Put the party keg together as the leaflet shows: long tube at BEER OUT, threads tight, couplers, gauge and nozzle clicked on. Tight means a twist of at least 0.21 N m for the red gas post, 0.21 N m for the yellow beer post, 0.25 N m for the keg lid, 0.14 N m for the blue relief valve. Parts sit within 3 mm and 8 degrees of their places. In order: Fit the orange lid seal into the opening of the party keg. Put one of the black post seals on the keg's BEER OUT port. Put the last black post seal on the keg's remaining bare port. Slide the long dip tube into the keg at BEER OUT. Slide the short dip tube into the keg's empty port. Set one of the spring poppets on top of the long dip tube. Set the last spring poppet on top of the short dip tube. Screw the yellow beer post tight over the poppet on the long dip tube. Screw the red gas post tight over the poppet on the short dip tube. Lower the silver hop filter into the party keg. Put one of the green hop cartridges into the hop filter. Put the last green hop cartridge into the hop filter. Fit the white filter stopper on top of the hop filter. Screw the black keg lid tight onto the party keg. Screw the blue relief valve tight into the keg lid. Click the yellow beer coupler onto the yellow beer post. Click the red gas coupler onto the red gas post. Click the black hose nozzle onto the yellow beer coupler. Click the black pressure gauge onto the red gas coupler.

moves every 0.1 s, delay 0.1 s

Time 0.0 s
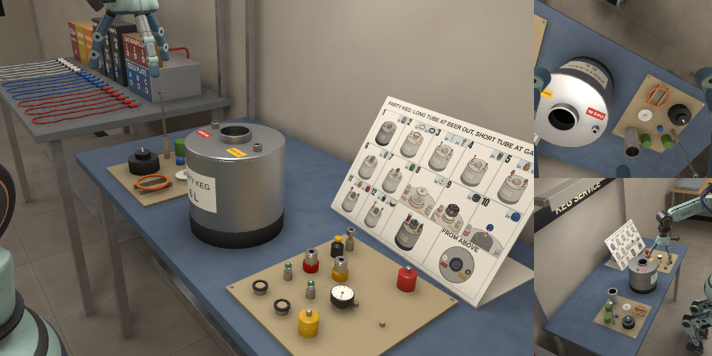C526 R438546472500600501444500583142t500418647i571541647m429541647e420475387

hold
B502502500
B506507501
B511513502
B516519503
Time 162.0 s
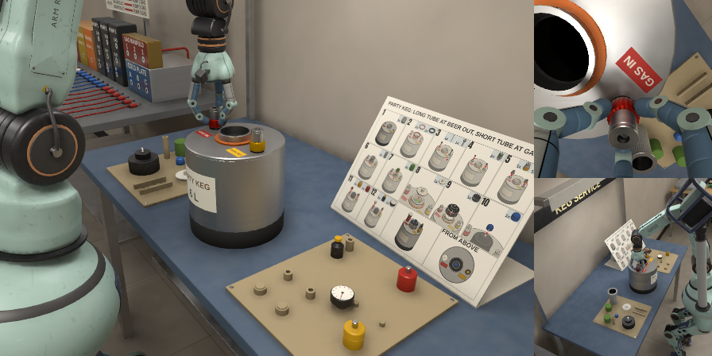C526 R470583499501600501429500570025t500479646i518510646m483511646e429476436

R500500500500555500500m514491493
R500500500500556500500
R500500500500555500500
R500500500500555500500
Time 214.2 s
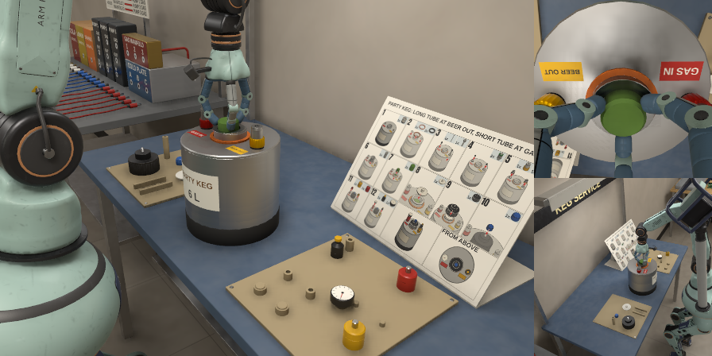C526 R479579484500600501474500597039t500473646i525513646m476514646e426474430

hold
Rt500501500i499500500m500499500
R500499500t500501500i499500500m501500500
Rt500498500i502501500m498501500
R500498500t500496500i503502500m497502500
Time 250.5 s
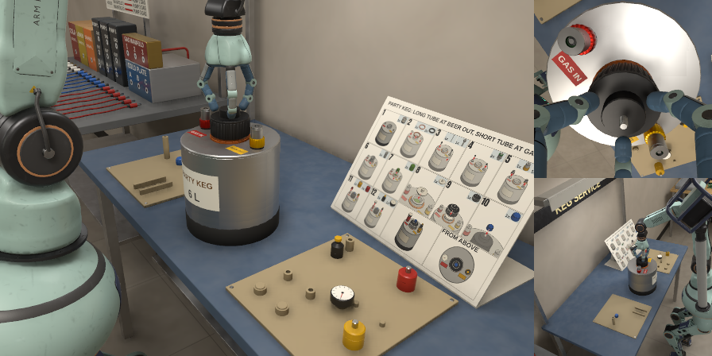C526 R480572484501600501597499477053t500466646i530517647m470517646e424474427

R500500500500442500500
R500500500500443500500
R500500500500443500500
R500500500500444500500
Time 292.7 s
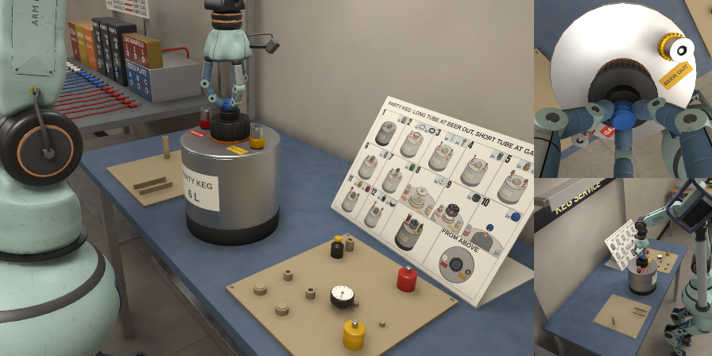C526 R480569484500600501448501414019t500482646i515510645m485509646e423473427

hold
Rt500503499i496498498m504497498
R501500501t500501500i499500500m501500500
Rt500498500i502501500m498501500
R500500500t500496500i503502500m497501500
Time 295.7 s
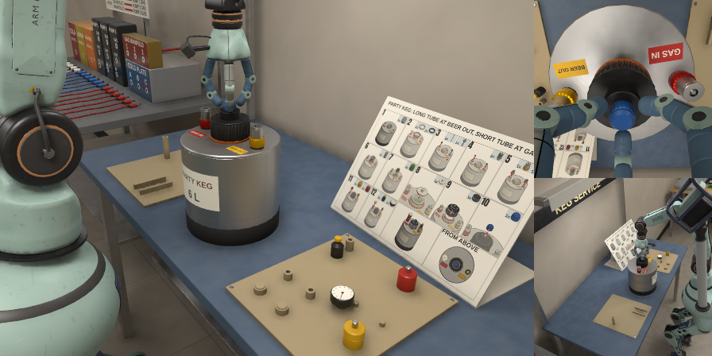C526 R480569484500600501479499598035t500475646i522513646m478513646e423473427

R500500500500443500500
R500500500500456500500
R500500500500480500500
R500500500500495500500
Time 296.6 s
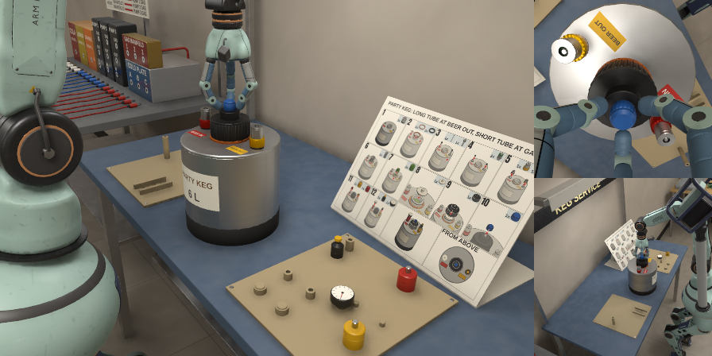C526 R480569484500600501414500550032t500476646i521512646m479512647e423473427

Rt500503498i495497497m505497497
Rt500508496i490494494m510494494
Rt500510496i487492493m513492493
R500500500500513500500
R500500500500536500500
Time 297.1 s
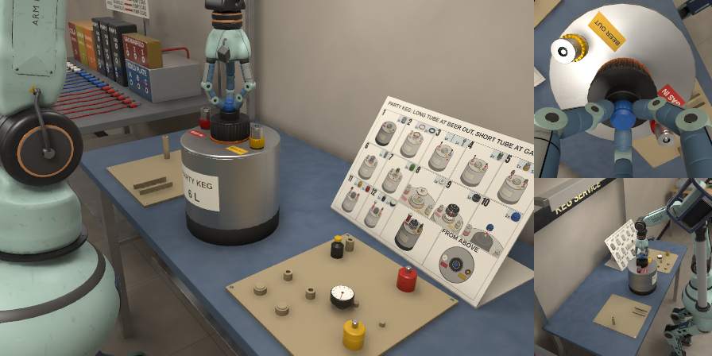C526 R480569484500600501414500550020t500482645i516509645m485509646e423473427

R500500500500551500500m511493494
R500500500500555500500
R500500500500557500500i488494494
R500500500500557501500
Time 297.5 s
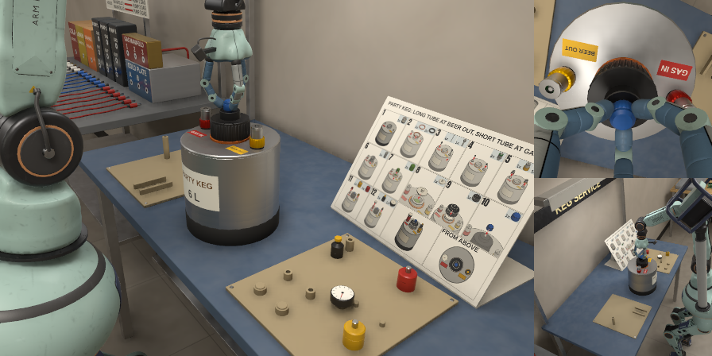C526 R480569485501600501464499593020t500482645i516509645m486509645e423473427

R500500500500558501500
R500500500500558500500
R499500500500557500500
R499500500500557500500
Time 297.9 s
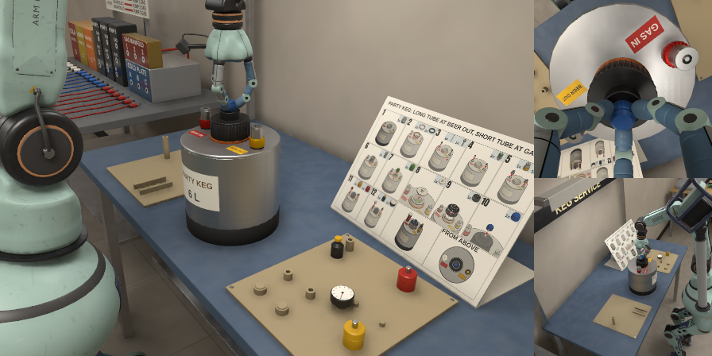C526 R480569484501600501548499588020t500482645i516509645m485509645e423473427

R500500500500556500500
R499500500500557500500
R499500501500557501500
R500500501500558501500m510492494
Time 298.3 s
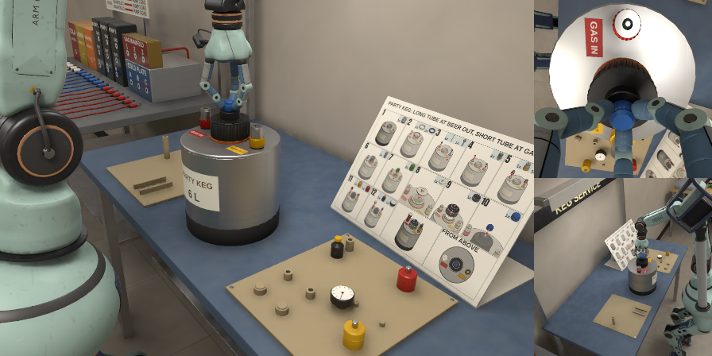C526 R480569484501600500598499521020t500482645i515509645m485509645e423473427

R500500501500543500500
R500499501500521499500
hold
hold
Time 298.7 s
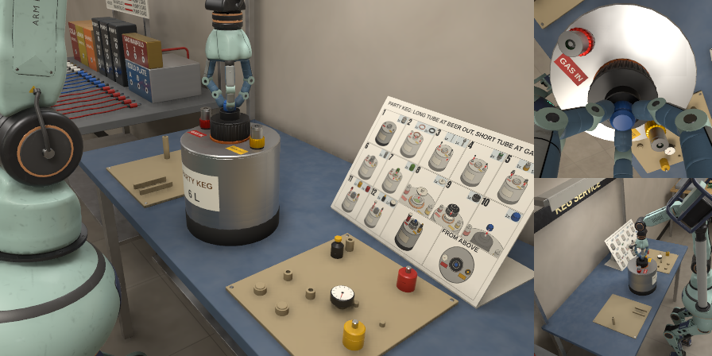C526 R480569484501600500592500461020t500482645i515510645m485509645e424473427

R500500501500518500500t500511495i486491493m515490492
R500500501500535500500t500519489i477486484m524485483
R500499501500541500500t500524486i472483479m529482478
R500499501501542500500m529482477
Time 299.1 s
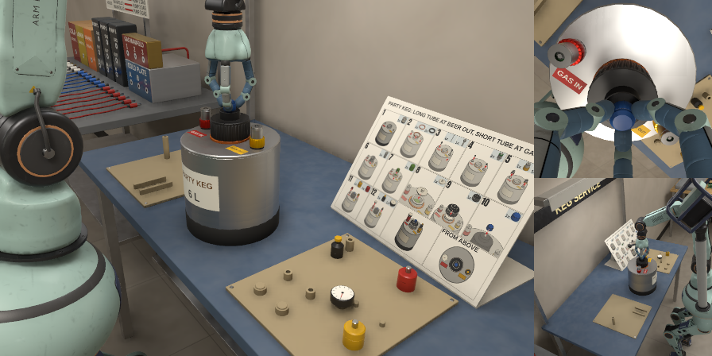C526 R480569484501600500578500438019t500482645i514509645m485509645e424473427

R500499501501543500500
R500499501500540500500m529481477
R500499501500524500500i471483479m527480478
R501499501500509500500
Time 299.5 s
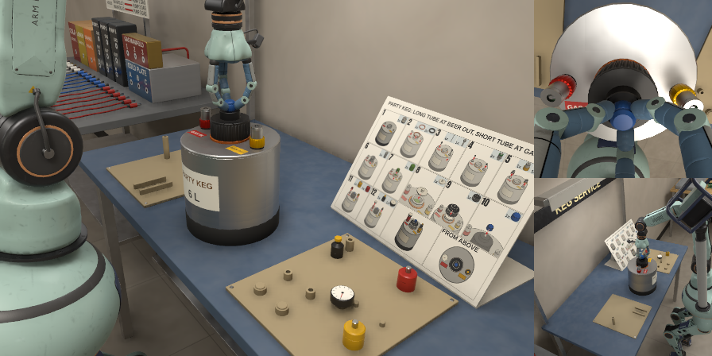C526 R480569484500600501527501404018t500483645i516508645m488511645e423473427

R501499501i469485478m524478479
hold
R501499501500502500500i468486478m524477479
R501499501500513500500
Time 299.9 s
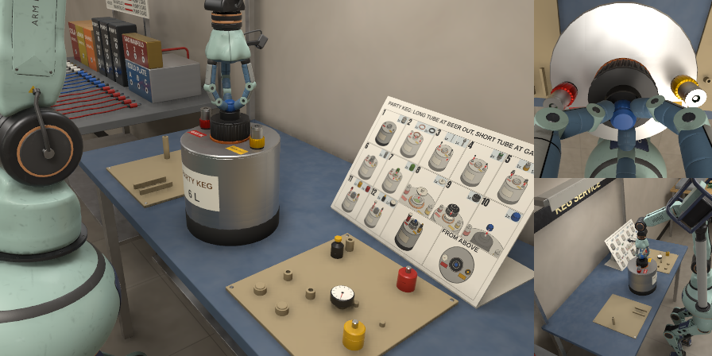C526 R480569484500600501520501402018t500483645i516507645m488511645e423473427

R501499501500523500500
R501499501500518500500i468487478m523476479
hold
R501499501500502500500
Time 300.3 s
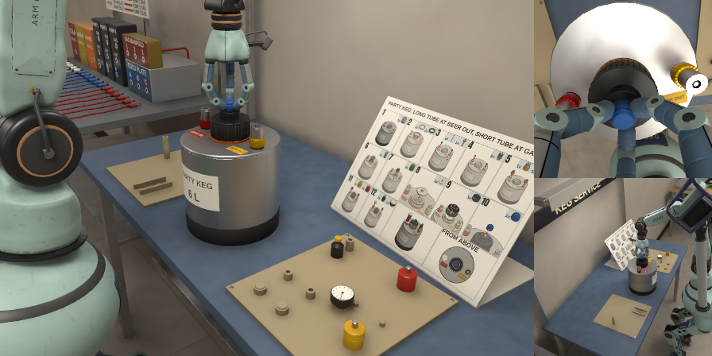C526 R480569484500600501497501400018t500483645i516507645m489511645e423473427

Ri467488477m522475478
hold
R501499501500501500500
R501499501500507500500i467488477m522474478
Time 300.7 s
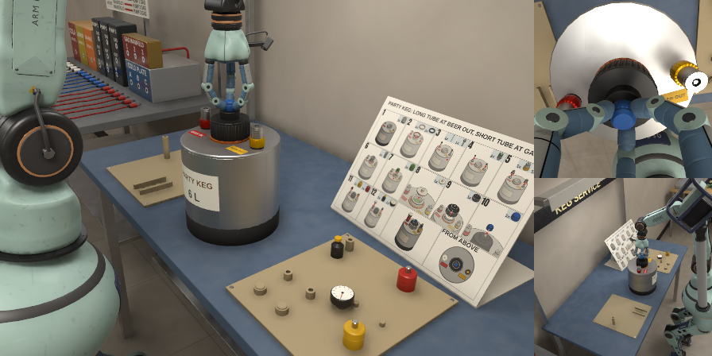C526 R480569484500600501496501400018t500483645i516507645m488511645e423473427

R501499501500513500500
R501499501500510500500i466489477m521473478
R502499501
Rt501524486i465491477m521472478
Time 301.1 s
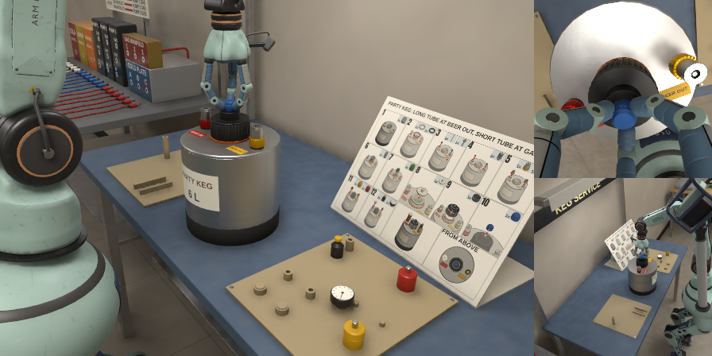C526 R480569484500600500484500401018t500483645i517506645m489511645e423473427

hold
Rt501518490i473490483m519479483
Rt500506497i490498496m506493496
R502498501t500499500i501500500m500501500
R502498500500501499500t500497500i502502500m498502500
R502498500t500495500i503502500m497502500
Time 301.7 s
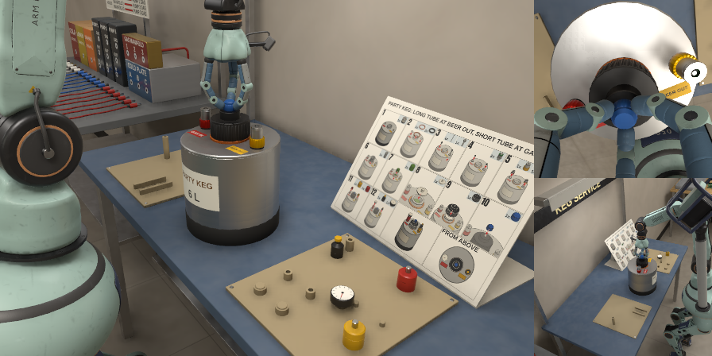C526 R480569484500600500483500401022t500481645i519507646m486512646e423473427

R501498500t500488500i508507500m489504500
R500497500t500489501i507507501m486504500
R500492500t500493501i505506501m489503501
R501487499m496501501
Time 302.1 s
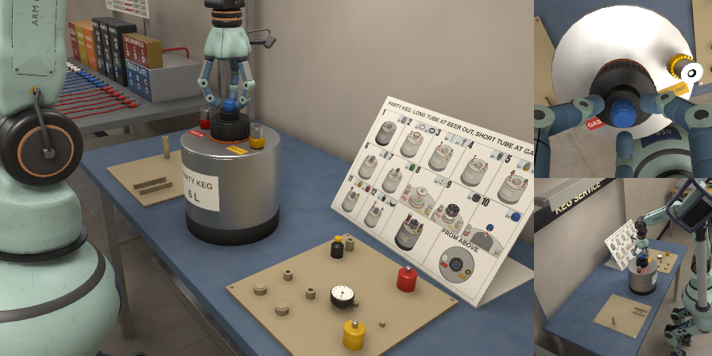C526 R480568484501600500482500402043t500470646i526513646m475516646e423473427

R503481495i501502500
R506478489
R514485476500498500500
R520496464500495500500
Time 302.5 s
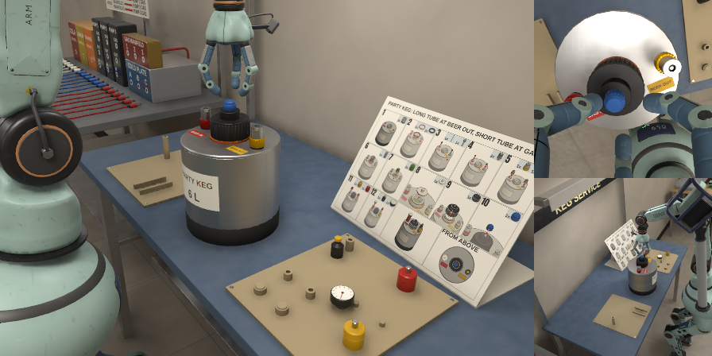C526 R482560481501600501483501401046t500469646i527515646m473516647e421473424

R524506457500487500500
R525513456500478500500
R524517456499468500500
R524519456499460499500
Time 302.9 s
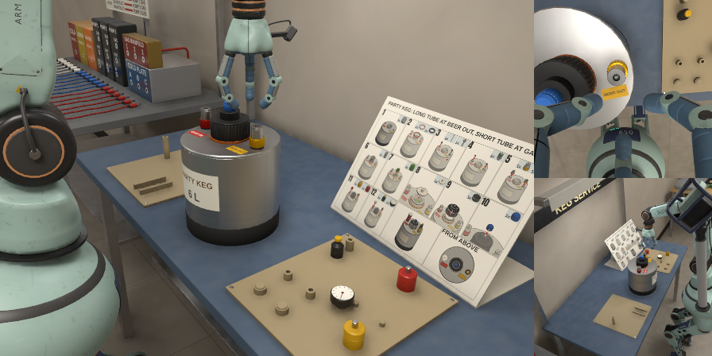C526 R493563462500600502508502400046t500469646i527515646m473516647e419472424

R523520458500453499500
R522521460500450499500
R521521463499450499500
R519520466499449499500
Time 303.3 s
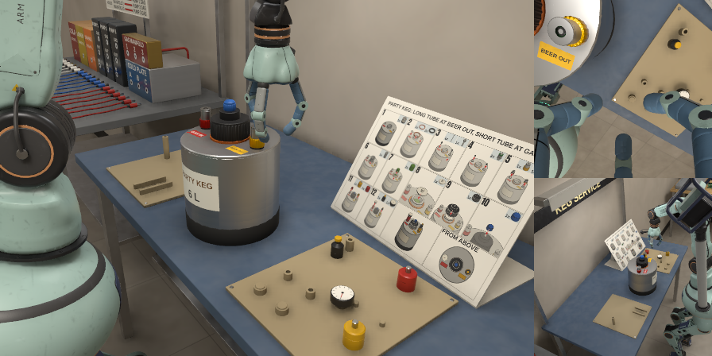C526 R503571444500600502571501429046t500469646i527515646m473516647e424473426

R519520467500448499500
R519520467500448499500
R518520468499449499500
R517520469499450498500
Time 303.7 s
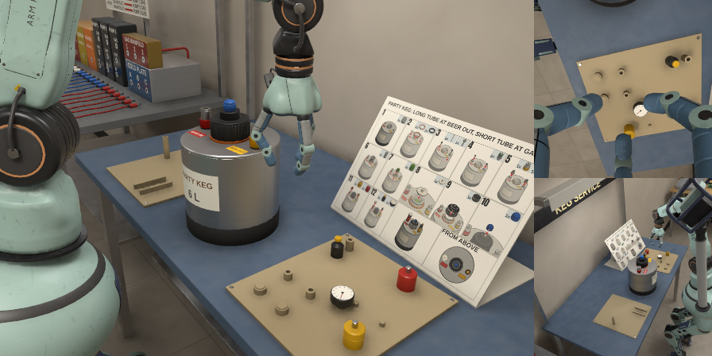C526 R511580430500600501600500498046t500469646i527515646m473516647e434476426

R517522468500448499500
R518522467500449499500
R519524466500449499500
R520526465499449499500
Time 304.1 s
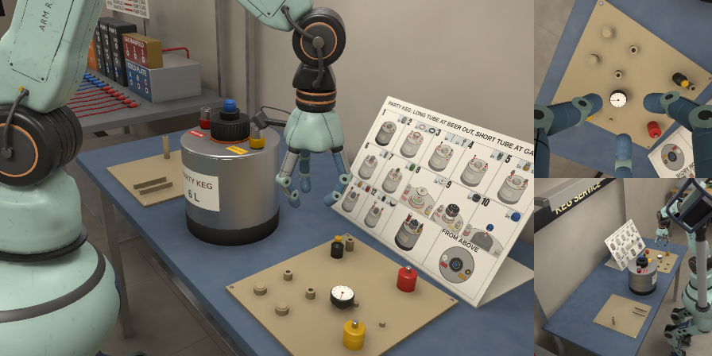C526 R520590416500600502573499569046t500469646i527515646m473516647e445479424

R521528463499452499500
R521529462500456499500
R521531462500463499500
R520533464499472499500
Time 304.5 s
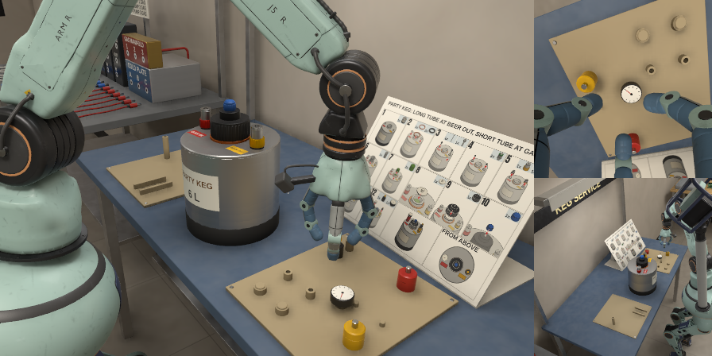C526 R529602399500600501512499599046t500469646i527515646m473516647e460487418

R517532469499482499500
R513529477500491499500
R508522487
R503515496
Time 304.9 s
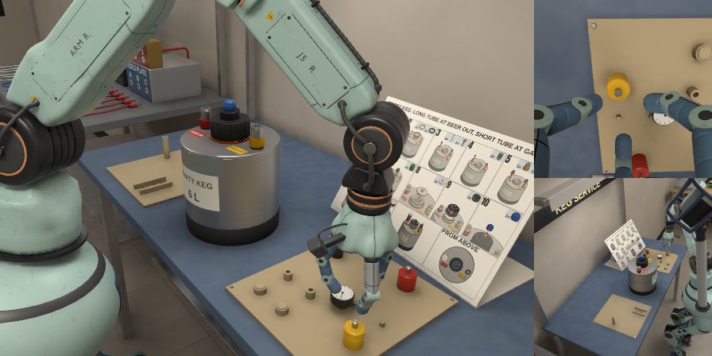C526 R535615387500600501489498599046t500469646i527515646m473516647e472496410

R500508500
hold
hold
hold
R500505500
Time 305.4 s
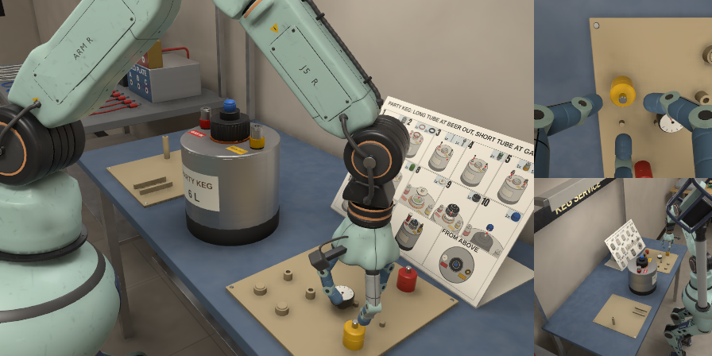C526 R536618387500600501489499599046t500469646i527515646m473516647e474499409

R500511500
R500517500
R500520499
R500520499
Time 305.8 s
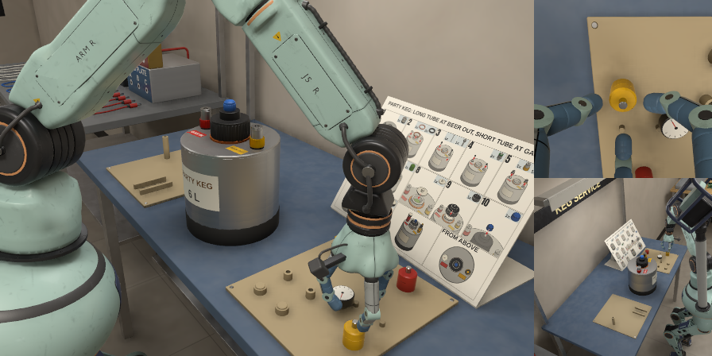C526 R536623387500600501489499599046t500469646i527515646m473516647e476501408

R500516500
R500512500
R500509500
hold
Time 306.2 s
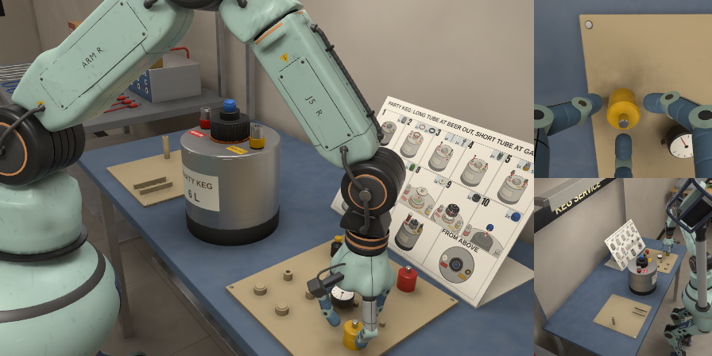C526 R536630386500600501489499599046t500469646i527515646m473516647e480504407

hold
hold
R500500500t500510500i491495500m508494500
hold
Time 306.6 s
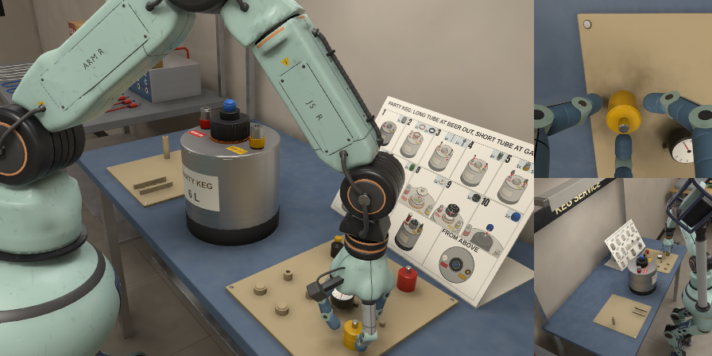C526 R536631387500600501489499599046t500469646i527515646m474516647e480505407

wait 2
Rt500503500i496498499m504498499
Rt500505500i494497499m507498499
Rt500506499i492496498m509497498
Rt500507499i490495498m510496497
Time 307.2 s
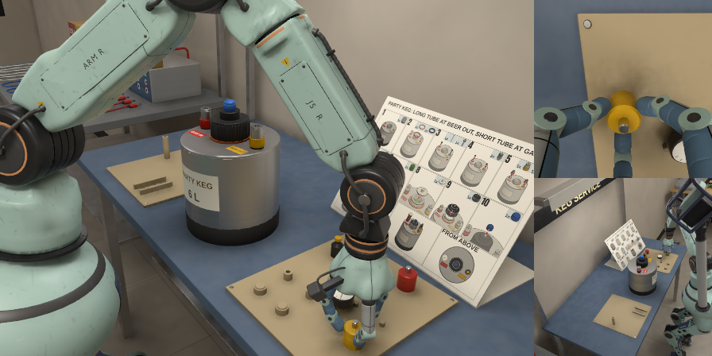C526 R536631386500600501489499599029t500478648i520512647m480511648e480505407

Rt500507498i489494497m511495496
Rt500507496i488493495m512494494
hold
hold
R500496500
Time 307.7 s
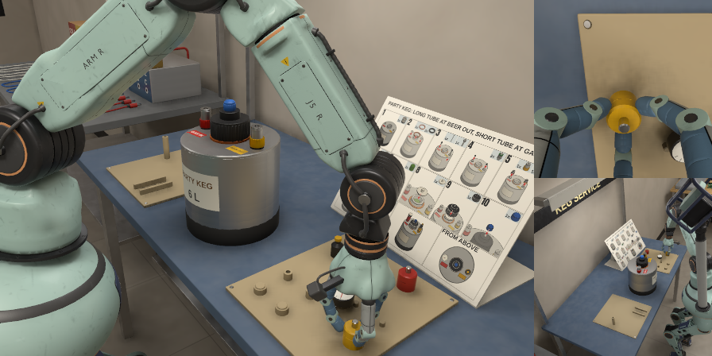C526 R536631387500600501489499599028t500478647i519511648m481511647e480505407

R499489501t500501500i498500498m502499499
R496483507t500502499i497500496
R493478515t500503499m503498498
R488472525t500505499i494498496m505497498
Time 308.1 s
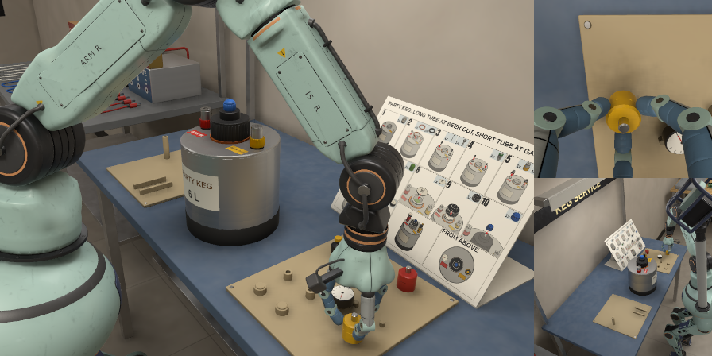C526 R535627388500600501489499599030t500478647i520512647m480511647e478502408

R485467533500499500500t500505498i493497497m507496497
R483465537t500506498i491495498m509495496
R482466537500499500500
R482466538500498500500
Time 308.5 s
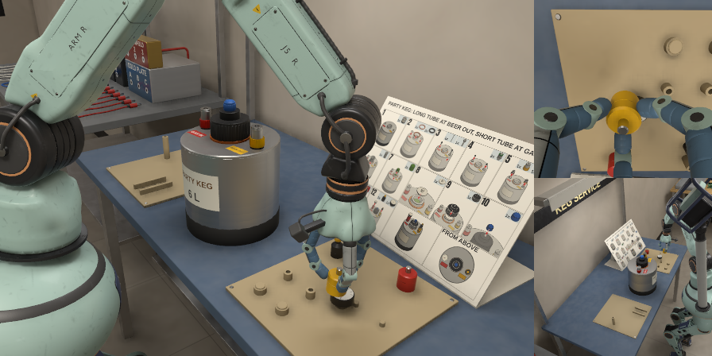C526 R529613401501600501488499599029t500479647i519512646m480511647e467492416

R482467537500497501500
R483467538500497501500t500501499i498498500m503499500
R482467539501497501500i497497500m504498500
R481468539501497501500t500502499i496496500m506498500
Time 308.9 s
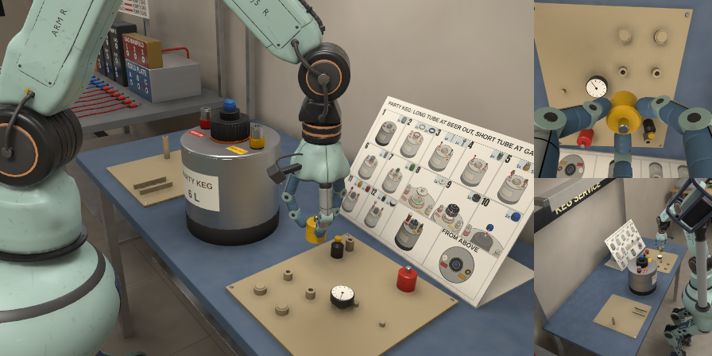C526 R521599417501600500484500599029t500478647i520512647m480511647e452482424

R482469538500496501500t500504499i494495499m508497498
R482468539500496501500t500505498i492495497m509496496
R482468539501497501500t500507498i489495495m509495495
R482469539501497501500
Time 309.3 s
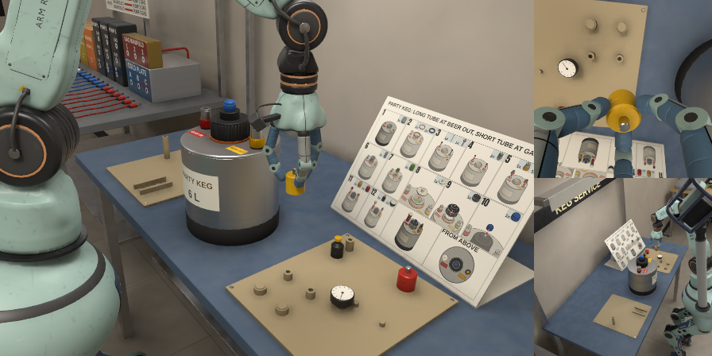C526 R512584434501600500479501598029t500477647i521510648m481511648e437477427

R482469540501497501500
R482470540501498500500t500502499i497501498m501499499
R482470541501498500500t500503498i496501496m502499498
R482471540501498501500t500505498i495500496m503498498
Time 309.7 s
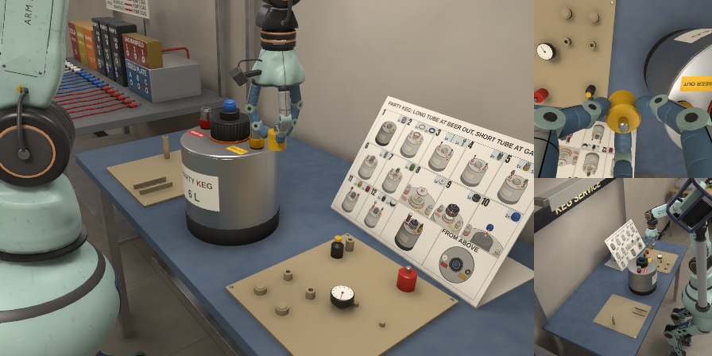C526 R504571451501600500476500597029t500478647i520511648m481511647e427474427

R483475537t500506498i493498496m505497497
R487483530i493496497m507496497
R491491522t500506499i492493498m510495497
R495501512
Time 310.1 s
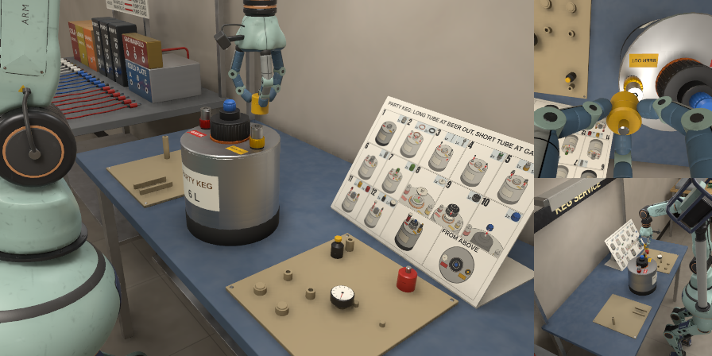C526 R496560467501600500474500597029t500479646i519513645m479512647e423473426

R499507504
R500506500
hold
hold
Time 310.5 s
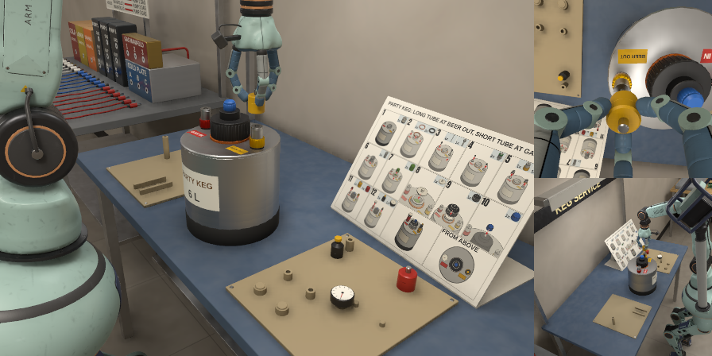C526 R495562470500600501474499597028t500479648i520511647m481511647e423473426

hold
R501506500
R501513499
R501516499
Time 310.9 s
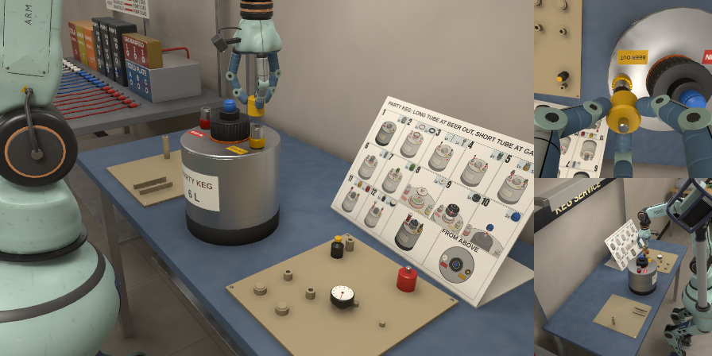C526 R495564470500600501474499597028t500478648i520511647m481511647e424473426

R500515499
R500513499
R500511499
R500510500
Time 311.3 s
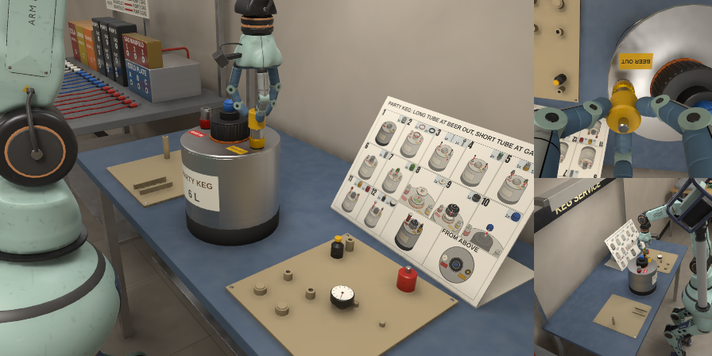C526 R495570469500600501474499597028t500478648i520511647m481511647e426474428

R500508500
R500504500
hold
hold
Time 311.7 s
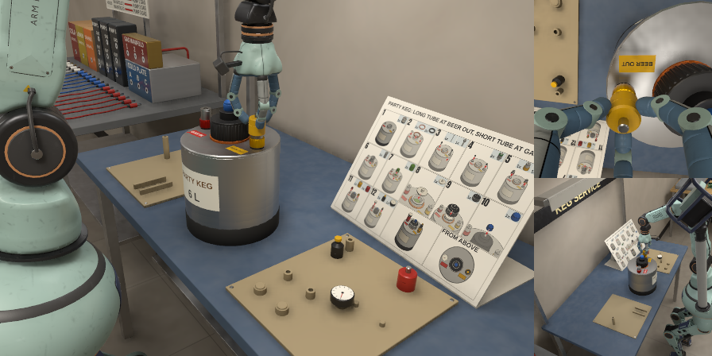C526 R495573469500600501474499597028t500478648i520511647m481511647e427474428

R500502500t500506498i495497498m506497498
R500504500t500514494i485491492m516491492
R500505500t500522489i475486485m525485485
R500505500t500524487i472484482m528483481
Rt500523488m528483482
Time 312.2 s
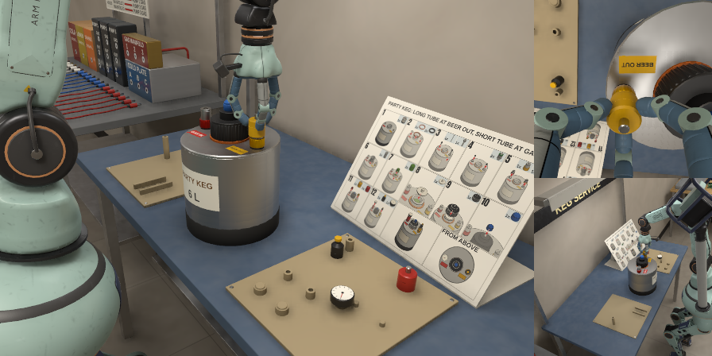C526 R495574469500600501474499597027t500480647i519511646m481512647e427474429

R500503500t500522489
R500503500499500500500m527483483
hold
hold
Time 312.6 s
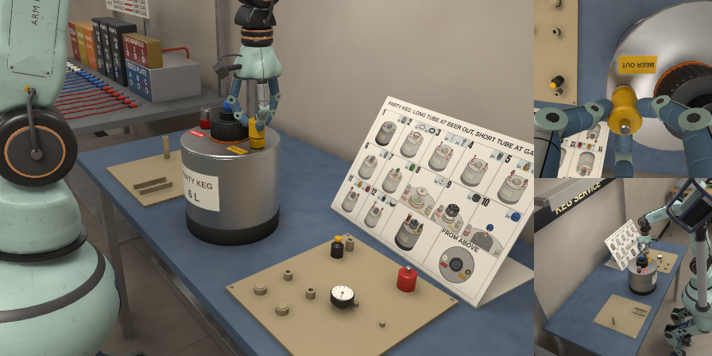C526 R495574469501600501474499597026t500481646i519512646m482512647e427474429

R500500500
R500498500
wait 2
Rt500517492i479487488m522487488
R500498500t500506498i492495497m508495497
R500497500t500499500i501500500m499500500
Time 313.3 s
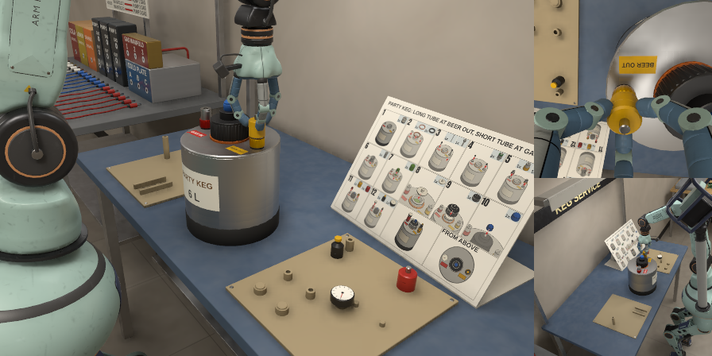C526 R495574469501600500474500597027t500480647i519512646m481512647e427474429

Rt500497500i503502500m497501500
R500497499t500495499i504502499m496502499
R500496499t500490499i508505499m492504499
R500492500i506503500m494503500
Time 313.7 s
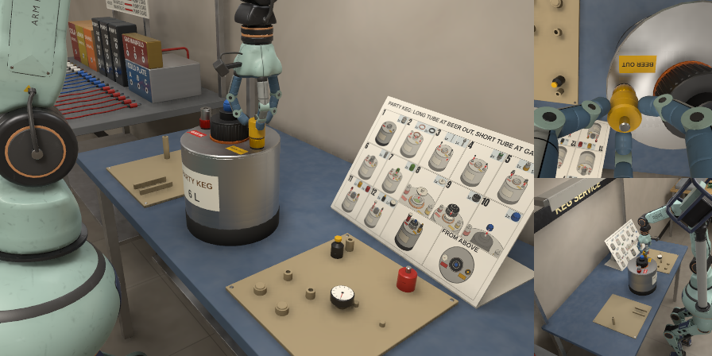C526 R495573469501600500474500597033t500477647i522513647m479513647e427474428

R500485500t500495500i503501500m496502500
R502477499
R507474495
R518483488
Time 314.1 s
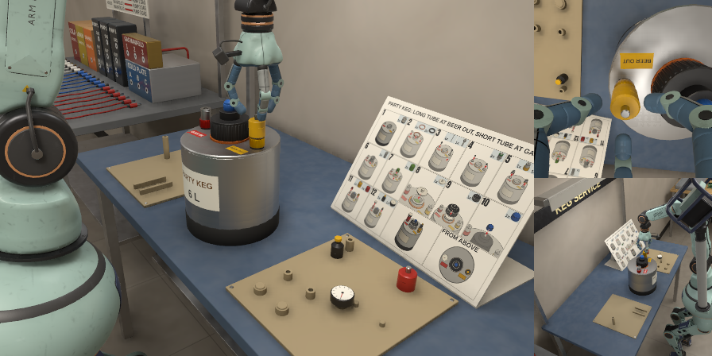C526 R496567469501600500474500597047t500469646i527516646m473516647e425474427

R529496481
R537511476
R541521472500501500500
R541526472500502500500
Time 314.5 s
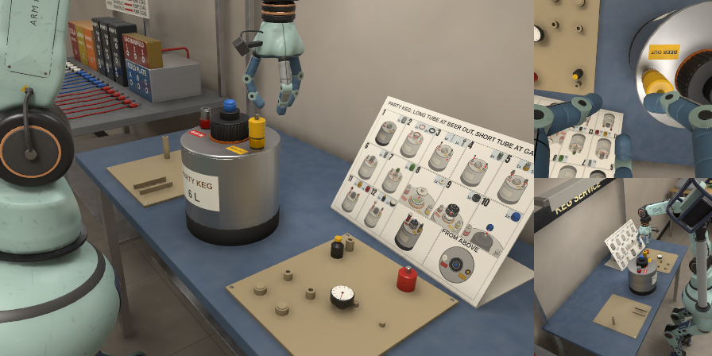C526 R507564462500600501474499597047t500469646i527515646m473516647e431475429

R540529473500503499500
R539532473500503499500
R538533473499504499500
R537533475499504499500
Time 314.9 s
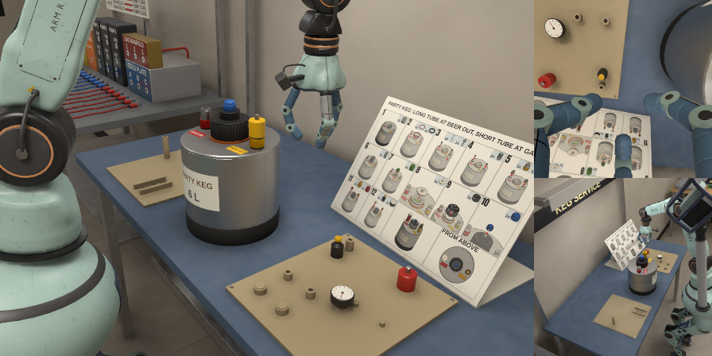C526 R525576449499600501478499597047t500469646i527515646m473516647e447481431

R537534476500504499500
R537536475500504499500
R536536475500503499500
R536537475500503499500
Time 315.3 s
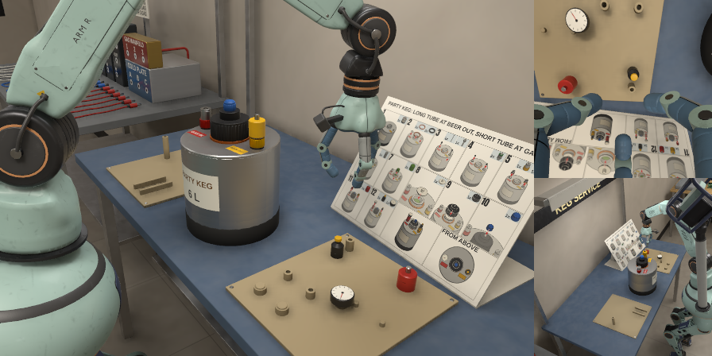C526 R541591439499600501484499599047t500469646i527515646m473516647e463490430

R536537476499503499500
R535539477499503499500
R533538479
R528536482
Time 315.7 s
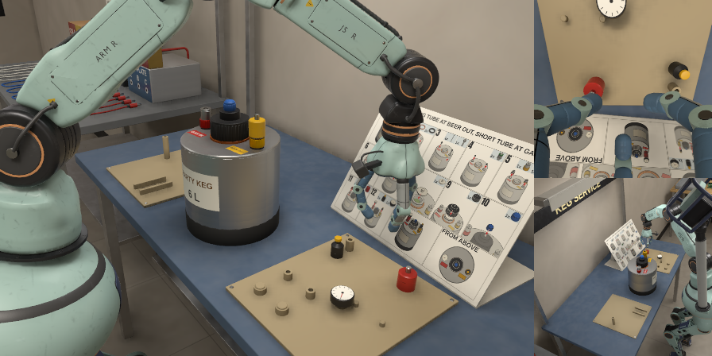C526 R557607428499600500488499599047t500469646i527515646m473516647e480505426

R521530486500501498500
R512522492
R504515497500500499500
R500508500
